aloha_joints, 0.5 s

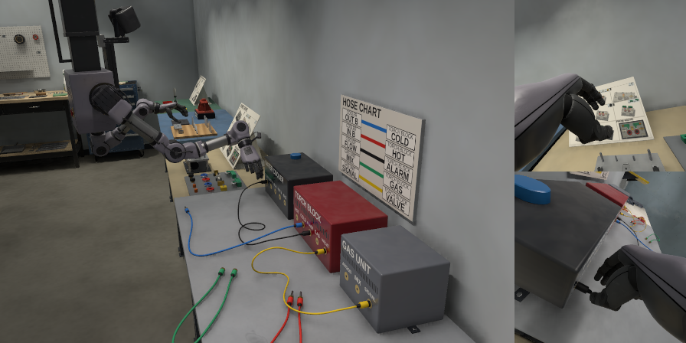R joints 39 5 61 -35 -96 98, 610 -426 98, 19 -4 -98, -20 -98 0, 23, tips 15 28 125, 22 65 126, 5 65 125, -11 40 66, -27 38 59. L joints -5 22 140 18 -55 30, 492 260 260, 58 -35 -73, -81 -12 -58, 41, tips 15 -19 124, 23 -75 125, 5 -74 125, -13 -75 122, -34 -75 109. Torso joints 504. Base. Camera -214 -2035 726, 43 84 -32, 89 -46 -3
[-0.087, 0.381, 2.444, 0.311, -0.964, 0.523, 0.42, 0.015, -0.019, 0.124, 0.023, -0.075, 0.125, 0.005, -0.074, 0.125, -0.013, -0.075, 0.122, -0.034, -0.075, 0.109, 0.685, 0.080, 1.072, -0.608, -1.667, 1.703, 0.23, 0.015, 0.028, 0.125, 0.022, 0.065, 0.126, 0.005, 0.065, 0.125, -0.011, 0.040, 0.066, -0.027, 0.038, 0.059, 0.504, 0.000, 0.000, 0.000]

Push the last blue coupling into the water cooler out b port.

[-0.085, 0.377, 2.443, 0.310, -0.965, 0.520, 0.43, 0.015, -0.019, 0.124, 0.023, -0.074, 0.126, 0.005, -0.075, 0.126, -0.014, -0.075, 0.122, -0.034, -0.075, 0.109, 0.450, 0.062, 1.533, -0.650, -1.739, 1.674, 0.23, 0.015, 0.028, 0.125, 0.022, 0.065, 0.126, 0.005, 0.065, 0.126, -0.011, 0.040, 0.066, -0.027, 0.038, 0.059, 0.504, 0.000, 0.000, 0.000]
